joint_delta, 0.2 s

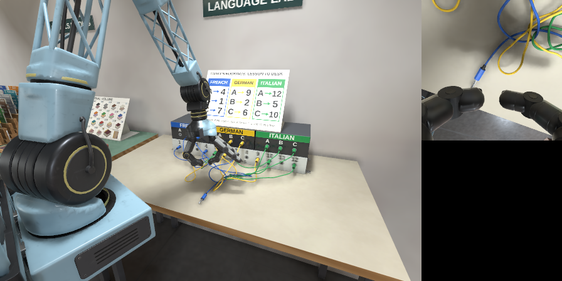R joints -26 18 -15 133 -8 32 60, 500 52 128, -1 -16 -99, 74 -66 10, 16, tips 0 -21 158, 30 125 157, 0 19 160, -30 123 159. Torso joints 477. Base. Camera 5 -466 501, 66 66 -36, 70 -72 -2

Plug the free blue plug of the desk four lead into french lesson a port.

R512523490505540493545499t500500500i500499501m500501500r500503498
